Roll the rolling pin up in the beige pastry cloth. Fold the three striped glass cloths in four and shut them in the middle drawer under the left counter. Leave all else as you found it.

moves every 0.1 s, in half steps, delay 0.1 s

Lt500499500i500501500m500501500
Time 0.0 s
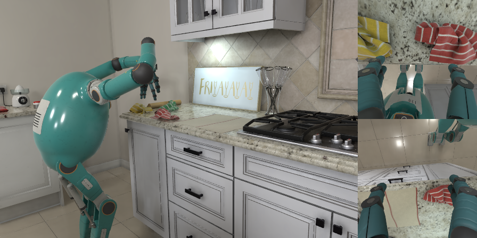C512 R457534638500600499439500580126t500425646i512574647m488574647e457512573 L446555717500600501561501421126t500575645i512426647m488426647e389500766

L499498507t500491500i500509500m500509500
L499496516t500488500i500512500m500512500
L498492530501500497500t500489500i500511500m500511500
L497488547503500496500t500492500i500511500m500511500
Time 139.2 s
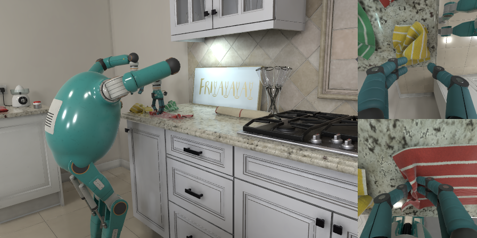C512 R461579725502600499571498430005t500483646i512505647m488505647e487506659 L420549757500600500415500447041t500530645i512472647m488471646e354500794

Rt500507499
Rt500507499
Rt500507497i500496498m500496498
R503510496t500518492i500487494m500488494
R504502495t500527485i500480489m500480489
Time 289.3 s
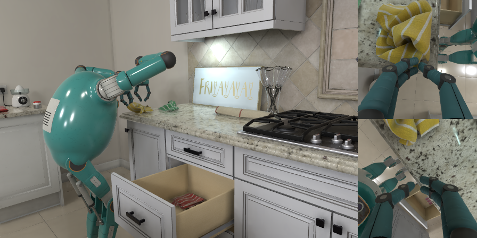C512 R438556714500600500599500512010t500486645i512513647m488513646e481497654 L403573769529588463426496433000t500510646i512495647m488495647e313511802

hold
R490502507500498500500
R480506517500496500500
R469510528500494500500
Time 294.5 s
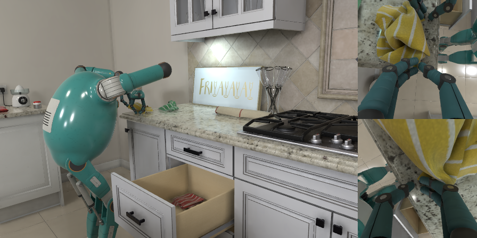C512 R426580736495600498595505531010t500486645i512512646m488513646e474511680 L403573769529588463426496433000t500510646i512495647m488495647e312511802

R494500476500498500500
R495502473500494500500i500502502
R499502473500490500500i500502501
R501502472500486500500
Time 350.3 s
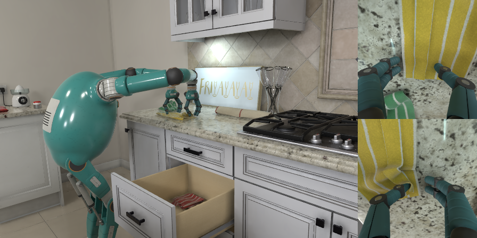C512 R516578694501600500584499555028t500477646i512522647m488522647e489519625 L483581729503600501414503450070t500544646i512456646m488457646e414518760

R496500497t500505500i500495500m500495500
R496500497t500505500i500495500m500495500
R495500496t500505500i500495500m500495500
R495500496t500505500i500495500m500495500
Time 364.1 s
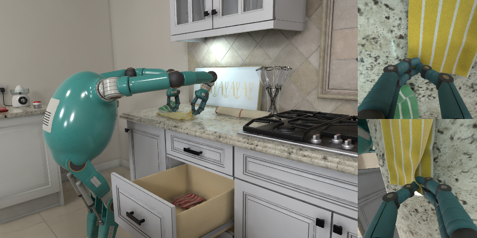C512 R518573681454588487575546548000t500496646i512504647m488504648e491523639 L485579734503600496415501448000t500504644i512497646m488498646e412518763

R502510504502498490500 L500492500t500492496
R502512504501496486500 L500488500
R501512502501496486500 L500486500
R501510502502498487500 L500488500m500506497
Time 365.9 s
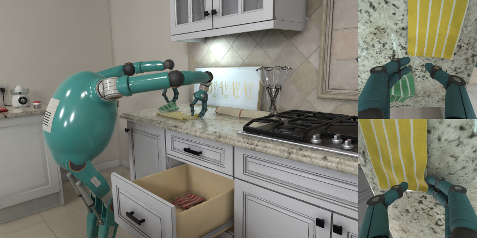C512 R521577684471595486579532552037t500471645i512526646m488523645e491522636 L479562737500600500417500443033t500526646i512476647m488475647e409509764

R505502504502498490500m500508501 L457466534501490502500e462468540
R505502504502498490500 L453470539499490503500
R505500504502500490500m500506501 L450474542498490501500
R503502501501500493500m500503501 L447484546498490501500
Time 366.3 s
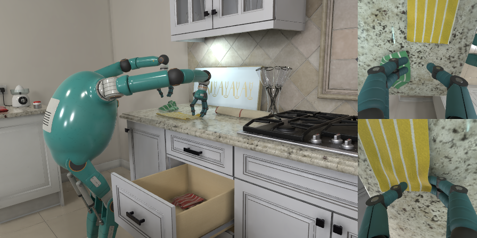C512 R523577686478597487581525553041t500471645i512528647m488530646e490520635 L470554745500600500422500437038t500528645i512473647m488473647e401502774

R503500501501498493500 L457486539500492500500
Rm500502501 L471494527501494502500
R500500500501500497500m500500501 L485498515
L496500505
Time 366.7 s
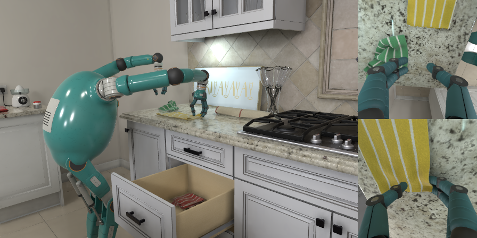C512 R523577686483598487582521554042t500471645i512528647m488532647e490519634 L461551753501600500426500433038t500528645i512473647m488473647e392500783

Rm500499501
Rm500499500
Rm500498500 L500500500
R500498500 L493498508500498500500
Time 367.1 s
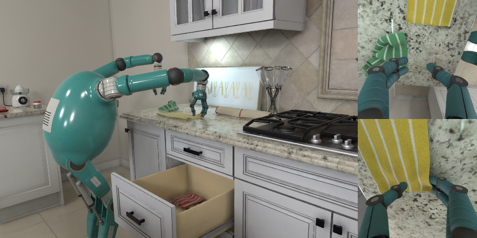C512 R523577686484598488582520554042t500471645i512528647m488530647e490519633 L460551753500600500426500432038t500528645i512473647m488473647e391500783

R500496500502502499500m500498500 L484496517500494500500
R501492502503504496500 L472494528500488500500
R501490502503504494500m500499499 L462490538500482500500
R501486502505504493500 L455490544500480500500
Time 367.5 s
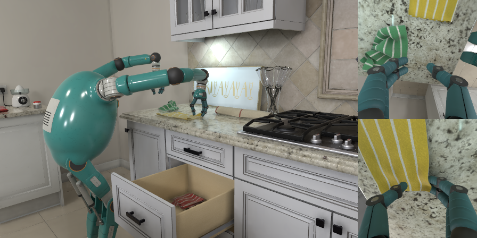C512 R524576686486598489583518552041t500471645i512528647m488529647e490519632 L456550758500600500431500428038t500528645i512473647m488473647e388500786

R500484500505506493500 L453492548500480500500
R500484500503506494500 L454494549500480500500
R500482500503506494500 L455496551498480501500e448492525
R497480499505512493500 L455498551498480501500
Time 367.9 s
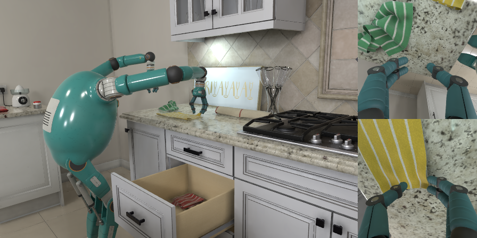C512 R524573686490599493586512549040t500471645i512528647m488528646e489517629 L446548769501600500443500418038t500528645i512473647m488473647e377499793

R495478498505520493500 L455500551500480500500
R489474497504524491500 L455500551501478502500
R484474495503524492500 L456504553501478502500
R482472496503522494500 L459504551500480500500
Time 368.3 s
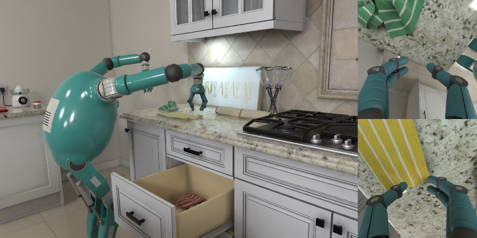C512 R522568686496600497593505536040t500471645i512528647m488528646e489514624 L436548780500600500457500410038t500528645i512473647m488473647e365499799

R482472496505522493500 L463504545500482500500
R485478497504518495500 L471504536500484500500
R489486497501510497500 L480504522501490502500
L490502512
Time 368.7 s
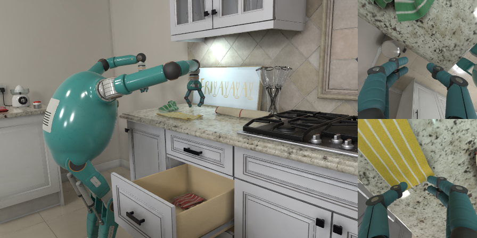C512 R518563685500600500597500523040t500471645i512528647m488528646e487512619 L429549789501600500469500405038t500528645i512473647m488473647e355500802

R500498500500502500500
hold
hold
R495500503500504500500t500492500i500508499m500509500
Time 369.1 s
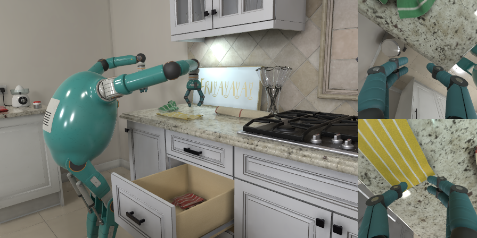C512 R518562685500600500598500521040t500471645i512528647m488528646e487511619 L428549790500600500469500405038t500528645i512473647m488473647e354501802

R489500506500508500500t500490500i500510499m500510500
R483500511500514500500
R478502514500518500500i500505500
R472502519500524500500
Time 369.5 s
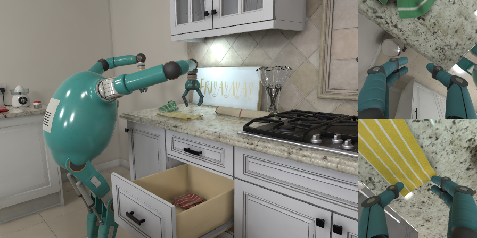C512 R515562687500600500599500513058t500462645i512537646m488537646e487511619 L428549790500600500469500405038t500528645i512473647m488473647e354501802

R468504521502530499500
R468506521502532499500e501492506
R467506520500532500500e500492509
R470506520500532500500e502494512
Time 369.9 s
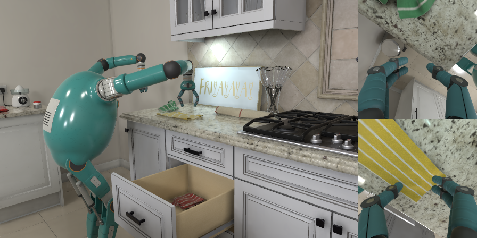C512 R509563691501600500600499491060t500461645i512538646m488538646e487510620 L428549790500600500469500405038t500528645i512473647m488473647e354500802

R472508519500532500500
R474508518500532500500
R474508516501532502500
R476510515501530502500
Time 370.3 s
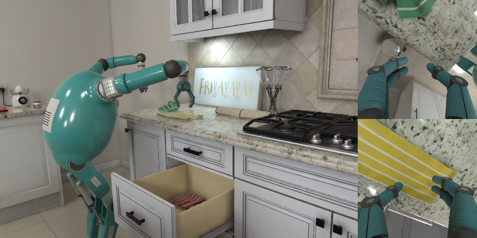C512 R503565695501600500595499470060t500461645i512538646m488538646e487509623 L428549790500600500469500405038t500528645i512473647m488473647e354500802

R481510515500530500500
R481514515499532498500
R479516516499532498500
R481520515500532500500
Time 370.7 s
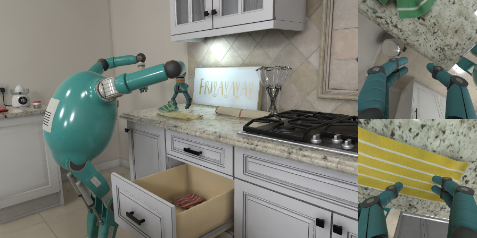C512 R498568699501600499584499446060t500461645i512538646m488538646e488510626 L428549790500600500469500405038t500528645i512473647m488473647e354500802

R484524513502532499500
R489528510499530498500e501500511
R492530506499528498500
R496528505500518500500 L500500500
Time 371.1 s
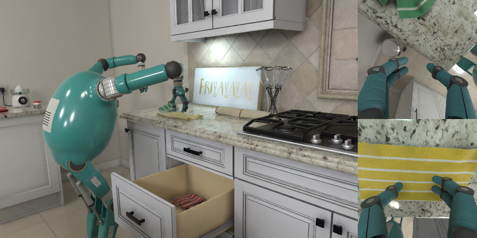C512 R495573701501600498569498427060t500461645i512538646m488538646e488511629 L428549790500600500469500405038t500528645i512473647m488473647e354500802

R498528501
R500524500
R500516500
R500508500
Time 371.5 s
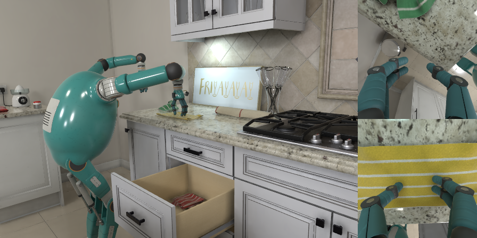C512 R495579701501600498565498424060t500461645i512538646m488538646e489513629 L428549790500600500469500405038t500528645i512473647m488473647e354500802

hold
hold
R500504500
R500506500
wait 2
Rt500505500i500495500m500495500
hold
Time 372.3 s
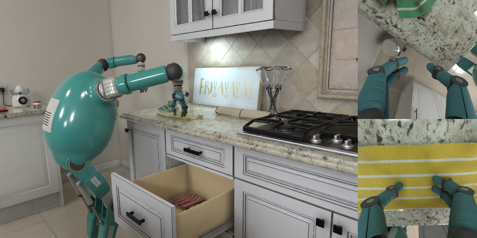C512 R495579702501600499565499424060t500461645i512538646m488538646e489513629 L428549790500600500469500405038t500528645i512473647m488473647e354500802

hold
Rt500505500i500495500m500495500
Ri500495500m500495500
Rt500504500i500495500
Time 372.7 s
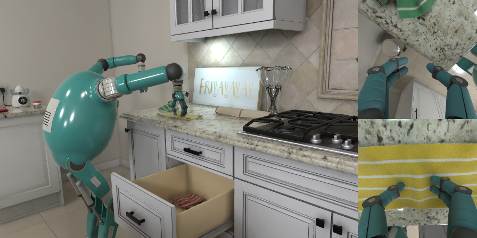C512 R495579702501600499565499424052t500465645i512534646m488533646e489513629 L428549790500600500469500405038t500528645i512473647m488473647e354500802

Rt500504500i500495500m500495500
Rt500504500i500495500m500495500
Rt500504500i500495500
Rt500504500i500495500m500495500
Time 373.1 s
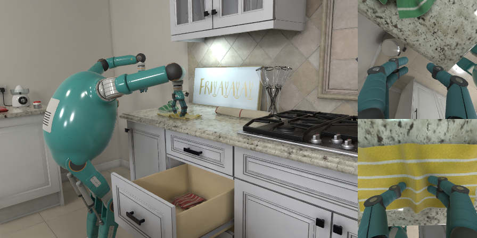C512 R495579702501600499565499424043t500468645i512529647m488528646e489513629 L428549790500600500469500405038t500528645i512473647m488473647e354500802

Rt500504500i500495500m500496500
Rt500504500i500495500m500496500
Rt500504500i500495500m500496500
Rt500504500i500495500m500496500
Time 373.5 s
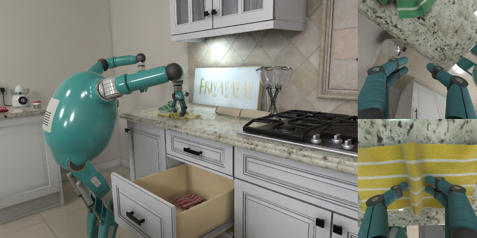C512 R495579702501600499565499424034t500472645i512524647m488523646e489513629 L428549790500600500469500405038t500528645i512473647m488473647e354500802

Rt500504500i500495500m500496500
Rt500504500i500495500m500496500
Ri500495500m500496500
Rt500504500i500495500m500496500
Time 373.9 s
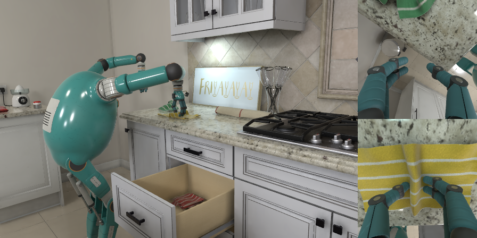C512 R495579702501600499565499424026t500476645i512519647m488519646e489513629 L428549790500600500469500405038t500528645i512473647m488473647e354500802

Ri500495500m500496500
Rt500503501i500495500m500496500
Rt500503501i500495500m500496500
Rt500504500i500495500m500496500
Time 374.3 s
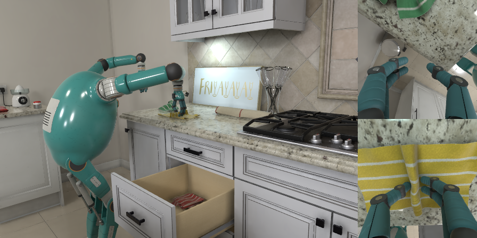C512 R495579702501600499565498424018t500479645i512514647m488514646e489513629 L428549790500600500469500405038t500528645i512473647m488473647e354500802

Rt500505500i500495500m500496500
Rt500505500i500495500m500496500
R501504497i500494500m500495500
Rt500499500i500494500m500495500
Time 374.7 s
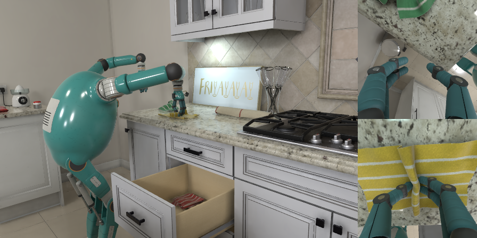C512 R495579702501600499565499424010t500483646i512510647m488510647e489513629 L428549790500600500469500405038t500528645i512473647m488473647e354500802

Rt500499500i500493499m500495500
Ri500493499m500494500
Ri500494499m500494500
Ri500497499m500496499
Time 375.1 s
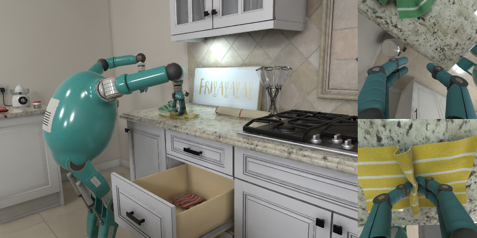C512 R495579701501600499565498424007t500482646i512505647m488506647e489513629 L428549790500600500469500405038t500528645i512473647m488473647e354500802

Rt500510496i500492496m500493496
Rt500518492i500487493m500488493
Rt500523490i500484492m500485492
Rt500521491i500485492
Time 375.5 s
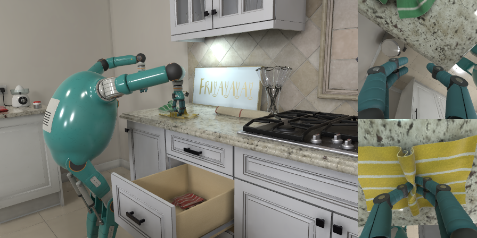C512 R495579702501600499565498424001t500484645i512501646m488502646e489513629 L428549790500600500469500405038t500528645i512473647m488473647e354500802

hold
hold
R500498500
R500490500
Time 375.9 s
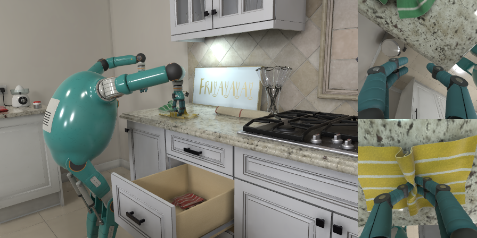C512 R495579701501600499565498424000t500485645i512501646m488502646e489513629 L428549790500600500469500405038t500528645i512473647m488473647e354500802

R500478500
R502466499
R502458499
R500454500503502501500
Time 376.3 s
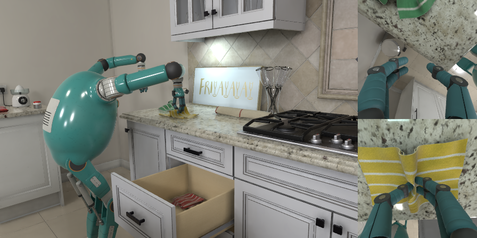C512 R495574701501600499565498424000t500485645i512501646m488502646e488512629 L428549790500600500469500405038t500528645i512473647m488473647e354500802

R500452500
R502452499
R499448498
R498448496
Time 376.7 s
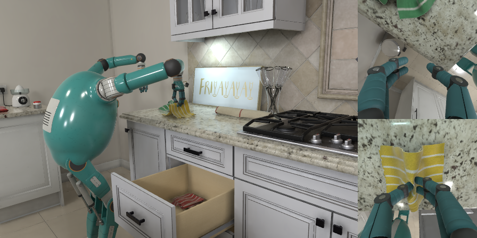C512 R495563701501600500564500424000t500485645i512501646m488502646e487508628 L428549790500600500469500405038t500528645i512473647m488473647e354500802

R497448495500502500500e492476497
R498452492e491476496
R496456488498502501500e493480495 Le497498499
R495460487
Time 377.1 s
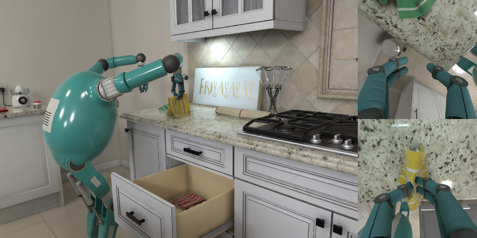C512 R494553700501600500564500423000t500485645i512501646m488502646e486503627 L428549790500600500469500405038t500528645i512473647m488473647e354501802

R493460483500502500500
R491470475
R487470466
R484472461500502500500
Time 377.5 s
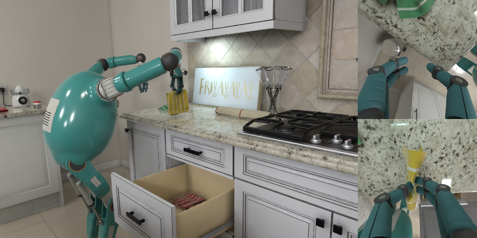C512 R492544695500600500563500422000t500485645i512501646m488502646e484500624 L428549790500600500469500405038t500528645i512473647m488473647e354500802

R486478460
R488484464
R490490472
R494494480
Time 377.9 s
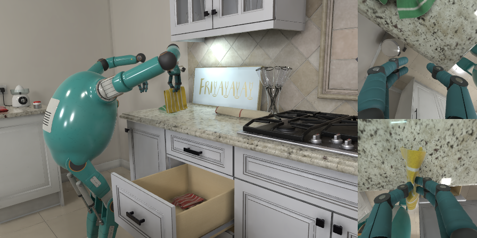C512 R489540687500600500562500422000t500485645i512501646m488502646e482499616 L428549790500600500469500405038t500528645i512473647m488473647e354500802

R497498490
hold
hold
hold
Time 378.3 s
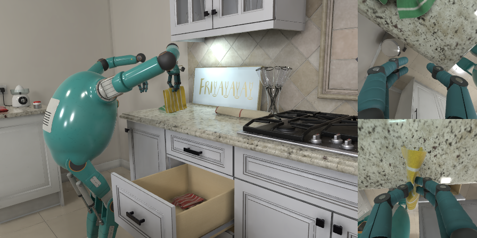C512 R488539685500600500562500422000t500485645i512501646m488502646e482499614 L428549790500600500469500405038t500528645i512473647m488473647e354500802

hold
hold
hold
hold
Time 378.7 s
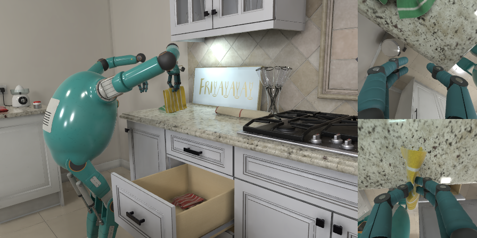C512 R488539685500600500562500422000t500485645i512501646m488502646e482499614 L428549790500600500469500405038t500528645i512473647m488473647e354500802

hold
hold
hold
hold
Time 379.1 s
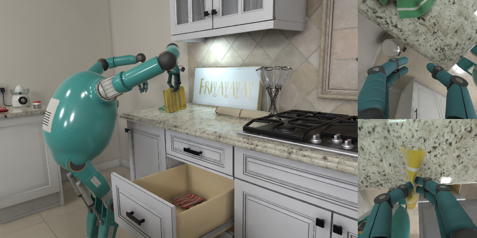C512 R488539685500600500562500422000t500485645i512501646m488502646e482499614 L428549790500600500469500405038t500528645i512473647m488473647e354500802

hold
hold
hold
hold
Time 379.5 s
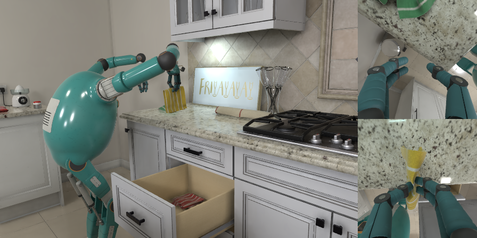C512 R488539685500600500562500422000t500485645i512501646m488502646e482499614 L428549790500600500469500405038t500528645i512473647m488473647e354500802

hold
hold
R499498494
R495498487
